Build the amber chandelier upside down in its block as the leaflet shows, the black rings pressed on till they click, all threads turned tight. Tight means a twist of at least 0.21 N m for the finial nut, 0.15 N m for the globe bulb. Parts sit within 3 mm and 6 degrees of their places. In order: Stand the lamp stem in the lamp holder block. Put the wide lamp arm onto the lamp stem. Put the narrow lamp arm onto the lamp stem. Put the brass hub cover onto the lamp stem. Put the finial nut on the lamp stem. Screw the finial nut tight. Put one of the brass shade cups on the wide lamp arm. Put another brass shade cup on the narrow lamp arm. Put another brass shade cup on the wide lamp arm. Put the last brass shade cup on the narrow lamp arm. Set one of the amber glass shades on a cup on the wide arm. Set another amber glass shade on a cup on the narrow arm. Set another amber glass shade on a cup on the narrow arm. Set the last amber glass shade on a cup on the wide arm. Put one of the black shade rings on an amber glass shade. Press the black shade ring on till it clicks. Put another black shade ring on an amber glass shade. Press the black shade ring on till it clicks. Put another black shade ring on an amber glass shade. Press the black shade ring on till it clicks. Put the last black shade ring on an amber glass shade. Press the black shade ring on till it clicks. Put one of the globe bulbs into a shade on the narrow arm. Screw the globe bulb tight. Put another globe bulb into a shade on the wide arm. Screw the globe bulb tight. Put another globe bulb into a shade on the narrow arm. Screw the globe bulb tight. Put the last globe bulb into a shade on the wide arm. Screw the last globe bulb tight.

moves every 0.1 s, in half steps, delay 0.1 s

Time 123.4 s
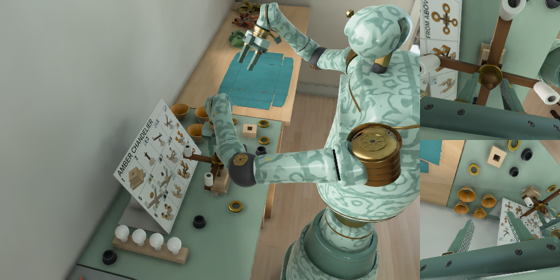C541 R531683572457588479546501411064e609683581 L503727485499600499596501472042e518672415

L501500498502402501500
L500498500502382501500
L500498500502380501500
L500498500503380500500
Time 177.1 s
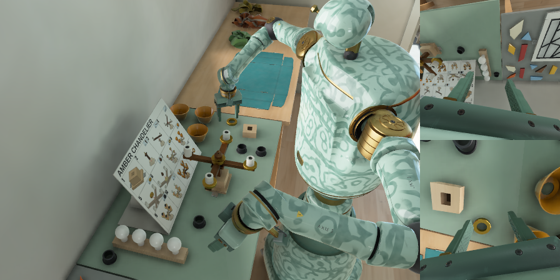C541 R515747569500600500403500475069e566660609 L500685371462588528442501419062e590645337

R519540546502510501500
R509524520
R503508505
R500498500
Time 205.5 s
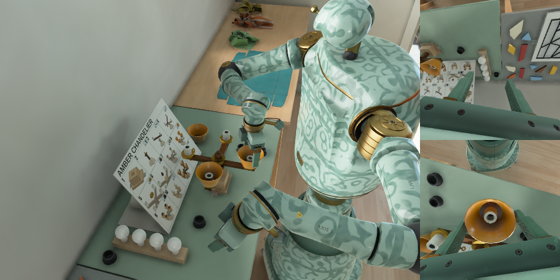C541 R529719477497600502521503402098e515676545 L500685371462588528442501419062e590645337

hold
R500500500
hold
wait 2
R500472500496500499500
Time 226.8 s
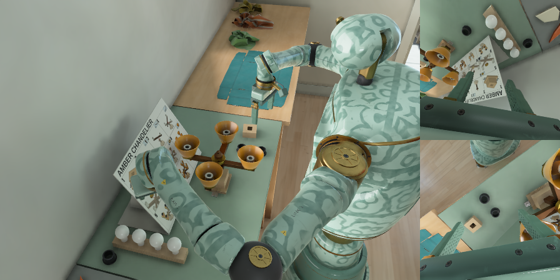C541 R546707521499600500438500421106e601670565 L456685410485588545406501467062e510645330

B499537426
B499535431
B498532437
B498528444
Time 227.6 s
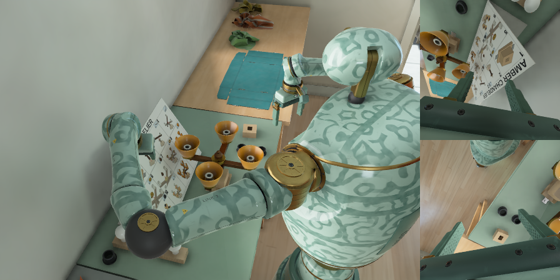C541 R568707514499600500414500449106e635670536 L444685443503588547400501504062e465645349

B499506487
hold
hold
hold
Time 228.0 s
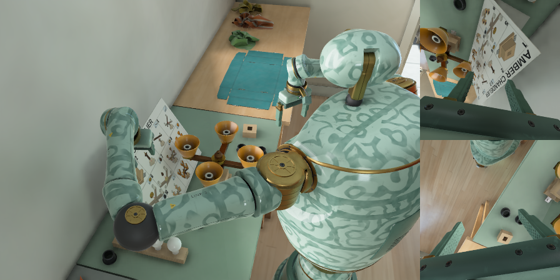C541 R570707512499600500412500453106e638670531 L443685448505588547400501508062e460645353

hold
hold
R471500513503482503492
R440502529507460503477
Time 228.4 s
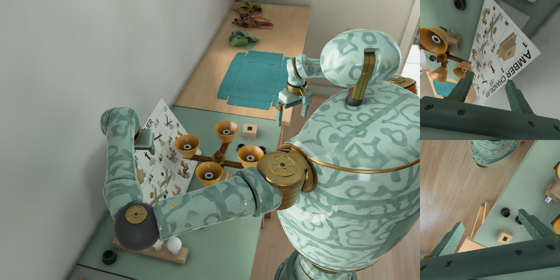C541 R570707513499600500412500453106e638670531 L443685448505588547400501508062e460645353

R409504542511440506500e425540491
R387504550512428510486e410556478
R377504553511420514500
R380506552510422516491e410550465
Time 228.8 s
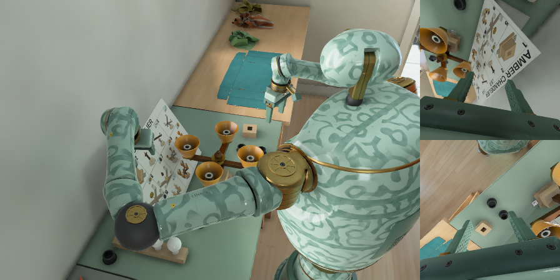C541 R552708521494600505437500423069e623677529 L443685448505588547400501508062e460645353

R398510543507434513500
R421518534506448512500
R452540521505466509500
R477566510503482505500
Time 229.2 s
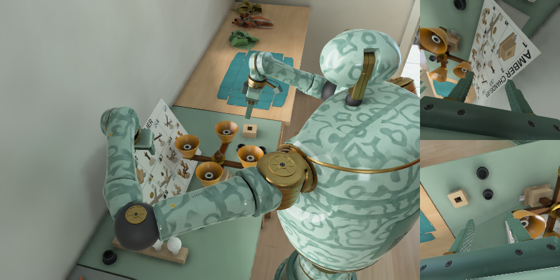C541 R531710530483598503480500402060e606686522 L443685448505588547400501508062e460645353

R491596505
R497618503
R500626500
R503620500
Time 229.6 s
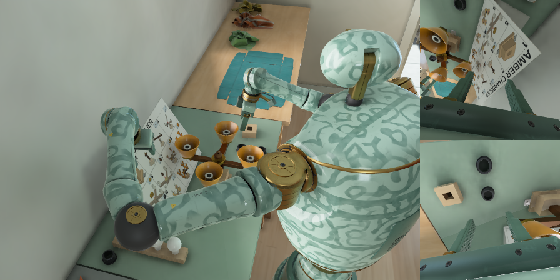C541 R527729532481598502488500401060e605697514 L443685448505588547400501508062e460645353

R503596500
R503570500
R503536500e503514484
R501512498
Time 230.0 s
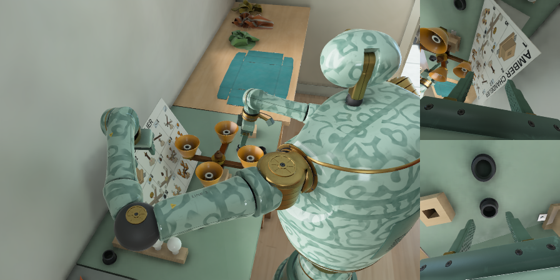C541 R527750532481598502488500401060e607703508 L443685448505588547400501508062e460645353

hold
hold
R500516500
R500530500
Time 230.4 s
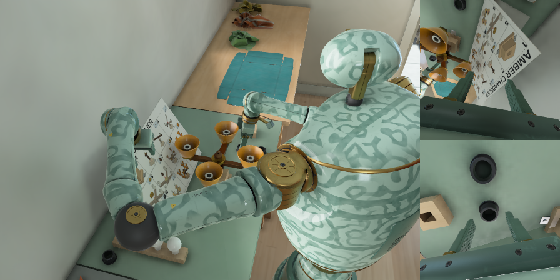C541 R527752531481598503488500401060e607704507 L443685448505588547400501508062e460645353

R500524500
hold
R500502500
R500502500500500503460
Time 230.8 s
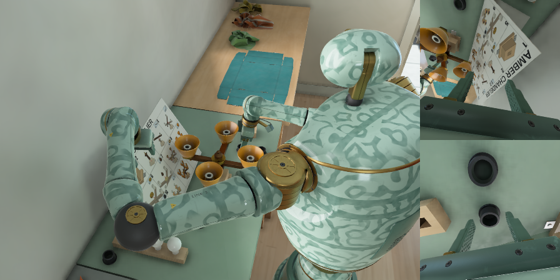C541 R527756532481598503488500401060e606705506 L443685448505588547400501508062e460645353

R500502500499500502460
R502500501500500500460
R502500501500500500490
R501500498500500500490
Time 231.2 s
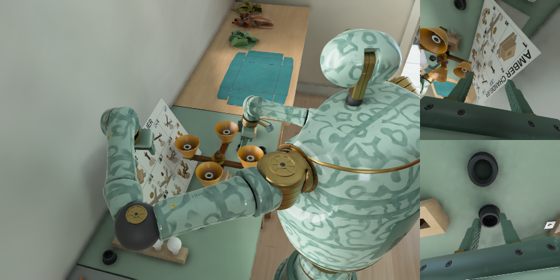C541 R527757532480598502488500401037e606705506 L443685448505588547400501508062e460645353

R501500498500500500490
hold
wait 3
R500470500
R500438500
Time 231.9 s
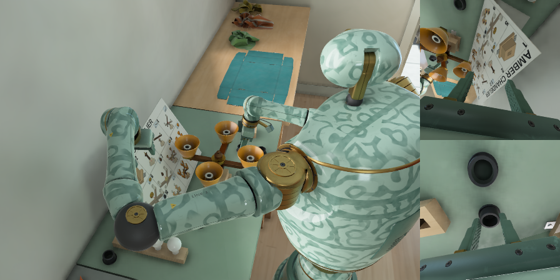C541 R527756531480598502488500401037e607705506 L443685448505588547400501508062e460645353

R500406500
R501388498
R500378497
R497372497
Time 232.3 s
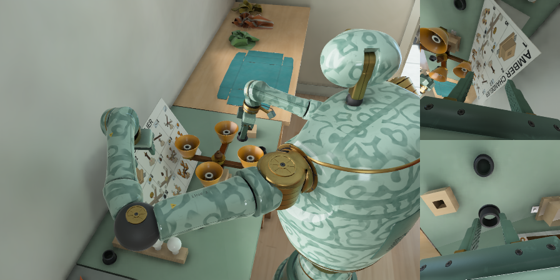C541 R527736531479598503488500401037e606701510 L443685448505588547400501508062e460645353

R494374495
R491384492
R483410486
R471436479
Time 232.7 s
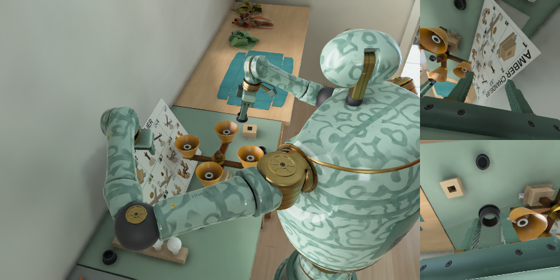C541 R526711530479598503488501401037e603690518 L443685448505588547400501508062e460645353

R448466463e446474490
R431484449e430486472
R426496445e429492463
R432504450
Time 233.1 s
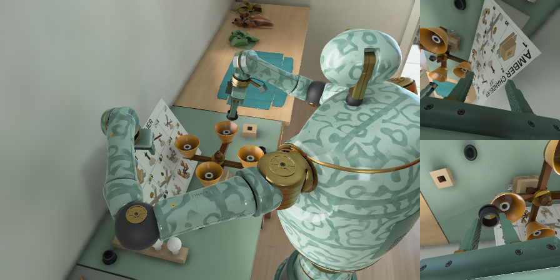C541 R514705522480598502488500401037e592683517 L443685448505588547400501508062e460645353

R452518464
R472526480
R489520491
hold
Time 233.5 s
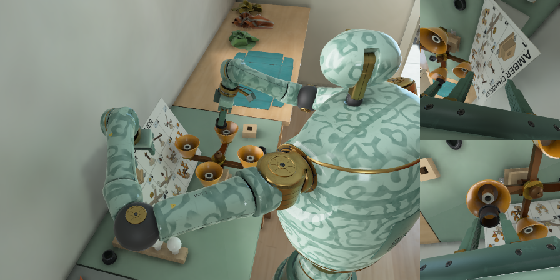C541 R505709515480598502488500401037e583683511 L443685448505588547400501508062e460645353

hold
hold
Re505490509
R500500500e513470529
Re517450542
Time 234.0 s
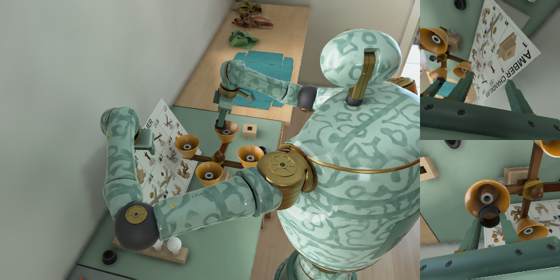C541 R505709515480598502488500401037e583683511 L443685448505588547400501508062e460645353

Re517442542
Re517438537
R503498500e513436531
Re510434526
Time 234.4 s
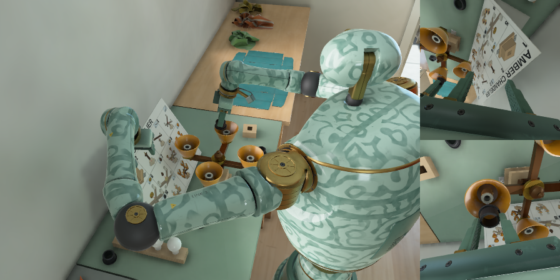C541 R504709515480598503488501401037e586671519 L443685448505588547400501508062e460645353

R502498501e506434521
Re503432515
R502498501e500432510
R502498501e499454504
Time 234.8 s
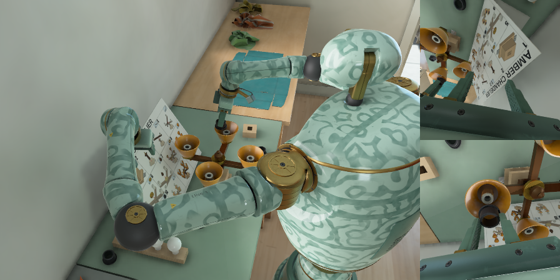C541 R505709515480598503488500401037e587657524 L443685448505588547400501508062e460645353

Re502482501
hold
hold
R501500498
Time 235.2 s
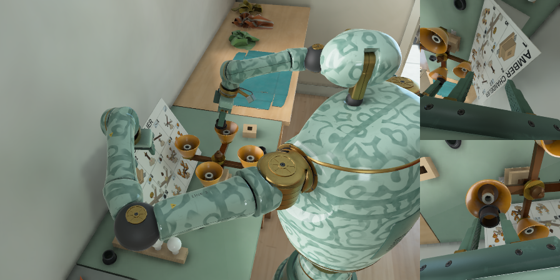C541 R505709515480598502488500401037e587651524 L443685448505588547400501508062e460645353

R504502498
R508506499
R510506498
R511506496
R510506498
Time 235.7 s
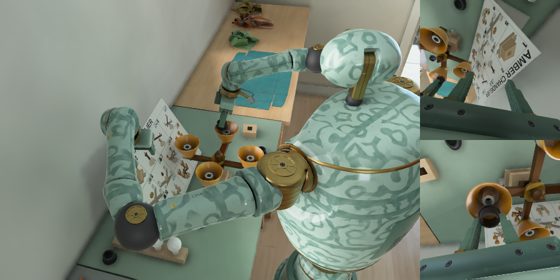C541 R506710515480598502488500401037e588652525 L443685448505588547400501508062e460645353

R510508498
R508508496
R510506498
R510506498
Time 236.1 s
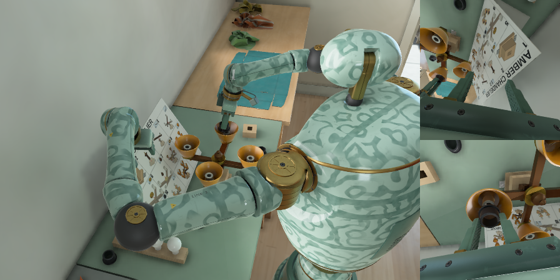C541 R508712514480598502489500401037e590653526 L443685448505588547400501508062e460645353

R510506498
R508508496501500498500
R507510498
R504510498
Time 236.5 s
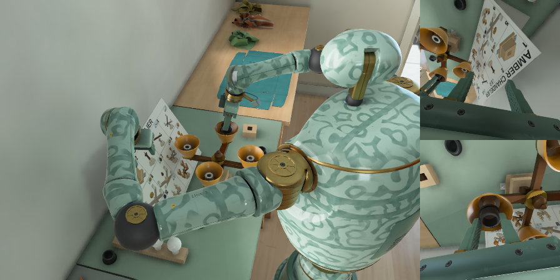C541 R510713514480598503488500401037e591653526 L443685448505588547400501508062e460645353

R503510500
R501510498
R500512500
R500510500
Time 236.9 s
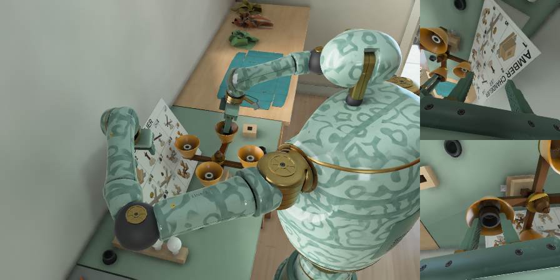C541 R510716514480598503488501401037e591655526 L443685448505588547400501508062e460645353

R500510500
R501510498
R501512498
R500512500
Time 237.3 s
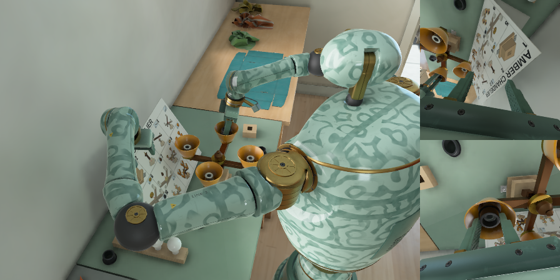C541 R510718514480598503488501401037e591656526 L443685448505588547400501508062e460645353

R500510500
R501510498
R501510498
hold
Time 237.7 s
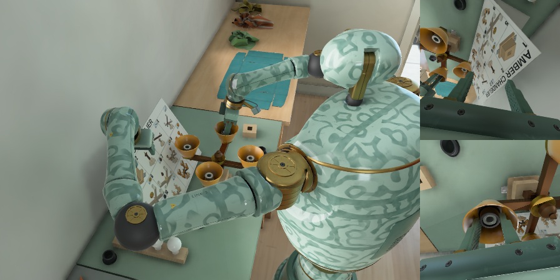C541 R510721514480598503488501401037e591658526 L443685448505588547400501508062e460645353

hold
hold
R502500501500500500510
R502500501500500500506
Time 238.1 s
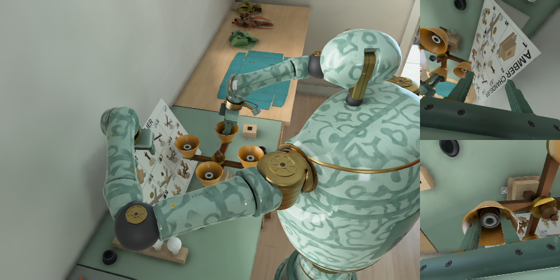C541 R510722514480598503488501401042e591658526 L443685448505588547400501508062e460645353

R500500500
hold
hold
R503492500499502494500
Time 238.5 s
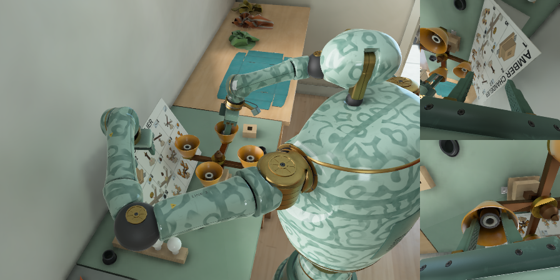C541 R510722514480598503488501401043e591658526 L443685448505588547400501508062e460645353

R503480500498502483500
R501480498497500475500
R500488497496498473500
R501496498496500479500
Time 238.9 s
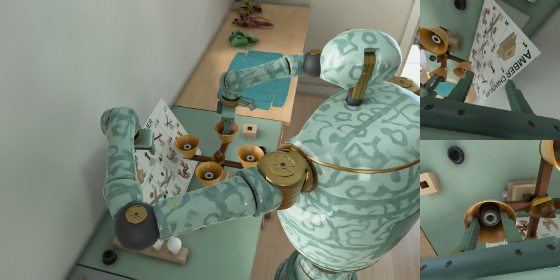C541 R510719514493600501488501401043e586655523 L443685448505588547400501508062e460645353

hold
hold
hold
R501500498500500500489
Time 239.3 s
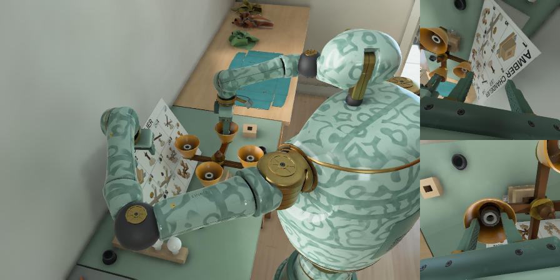C541 R510719514500600500488500401043e582654520 L443685448505588547400501508062e460645353

hold
hold
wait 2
R500502500
R502510501
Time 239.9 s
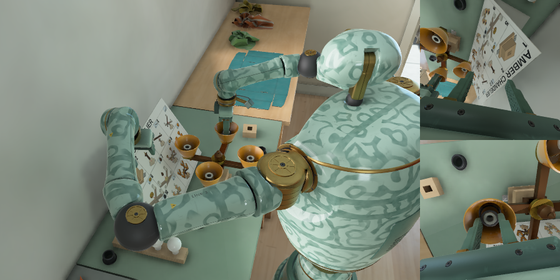C541 R510719514500600500488500401032e582654520 L443685448505588547400501508062e460645353

R502514501
R502514504
R502514504
R502516501
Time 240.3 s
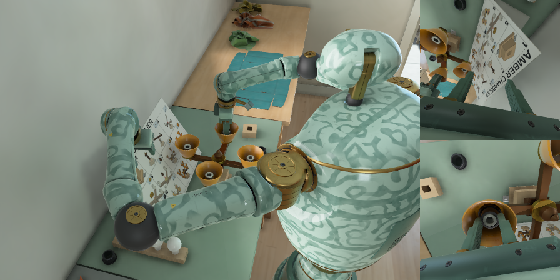C541 R510721514500600500488500401032e582656520 L443685448505588547400501508062e460645353

R502520501
R502524501
hold
R501524498
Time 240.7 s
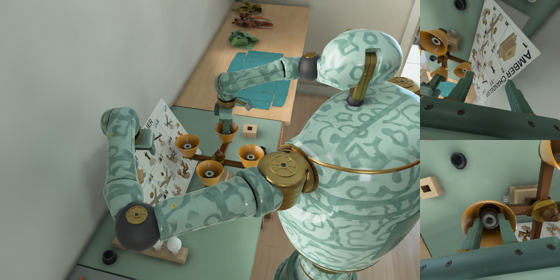C541 R510722514499600500488500401032e582656520 L443684447505588547400501508062e460645353

hold
R501522498
hold
R501502498
R501472498
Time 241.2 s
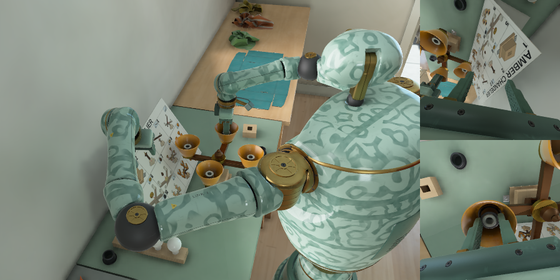C541 R510722514500600500488500401031e582656520 L443685447505588547400501508062e460645353

R507446501
R515430504502502501508
R538446510500504500500
R565472519500506500513
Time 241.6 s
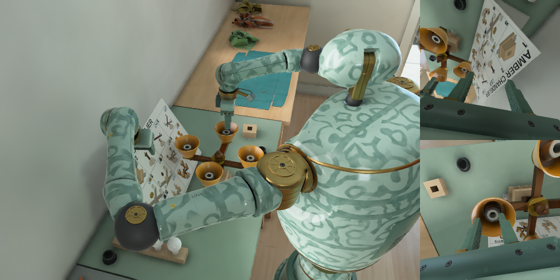C541 R512711515499600500487500401040e584651522 L443684448505588547400501508062e460645353

R581496527500510500500
R588508528498510499503
R576532523498508499500
R562562519500506500504
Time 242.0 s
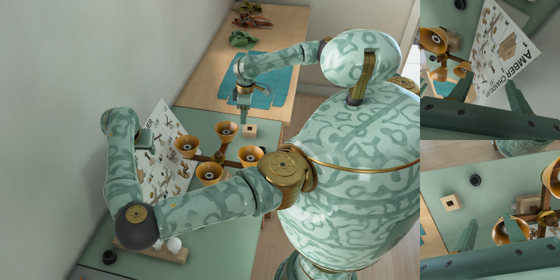C541 R529711520499600500481500402049e599648530 L443684448505588547400501508062e460645353

R551594516498506499500
R550614515500506497504
R550620515501506498500
R547616515502506501500
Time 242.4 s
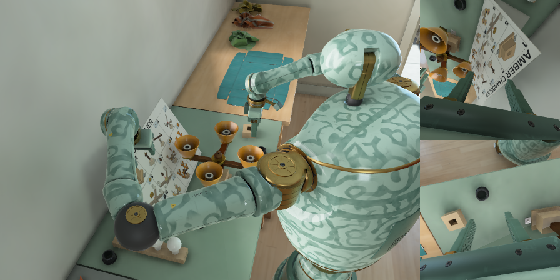C541 R540731524500600500477500403057e609658532 L443685448505588547400501508062e460645353

R540600512
R526574506500502500500
R513544503500502500500
R504518501
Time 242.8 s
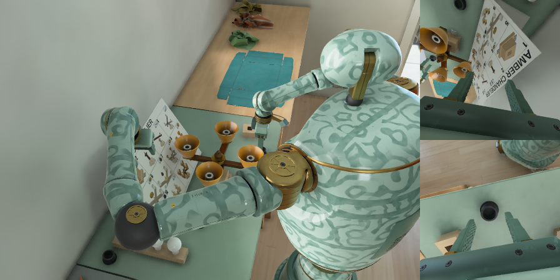C541 R547751526500600500474500403057e614670531 L443685448505588547400501508062e460645353

hold
hold
R500500500
R500514500
R501528498
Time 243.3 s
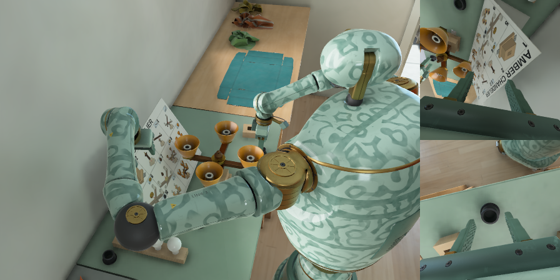C541 R547752526500600500474500404057e615671531 L443685448505588547400501508062e460645353

R501522498499500502500
R500508500
R500502500
R501504498
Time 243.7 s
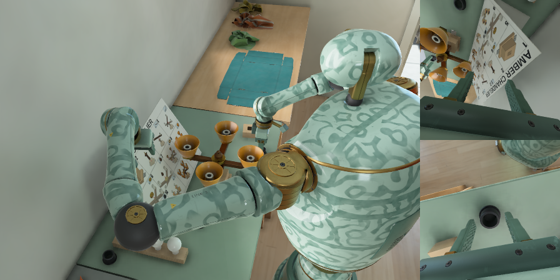C541 R547756526499600500474500404057e614674530 L443685448505588547400501508062e460645353

hold
hold
R500498500500500500460
R500498500500500500460
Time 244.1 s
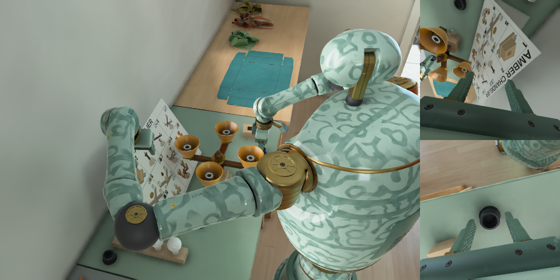C541 R547757526499600500474500404057e614674530 L443685448505588547400501508062e460645353

R500500500500500500460
R500500500500500500490
R500500500500500500490
R500500500500500500490
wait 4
R499470494
